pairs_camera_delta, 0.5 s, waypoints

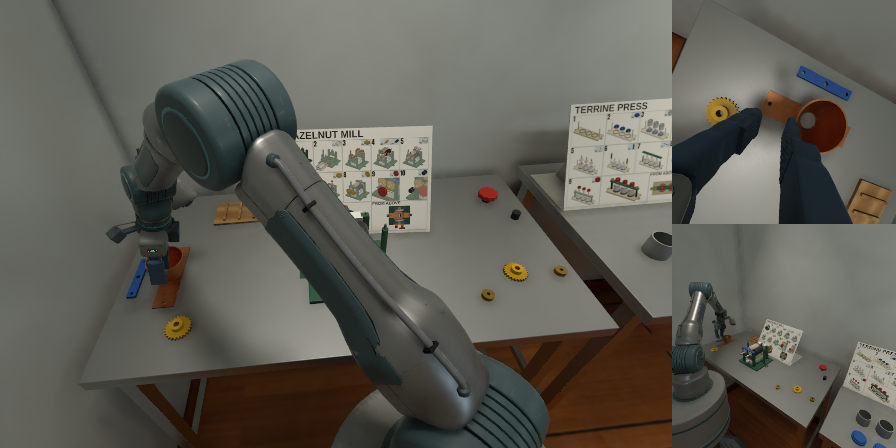R -405 99 808, -24 71 66, -24 -70 67, 29. Base. Camera 713, -2 -74 -67

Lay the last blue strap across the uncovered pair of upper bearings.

position x=-41 y=+7 z=+4 rotation rx=-2.7 ry=-3.8 rz=+0.5 grip=-3 | base forward=+0 left=+0 turn_left=+0.0
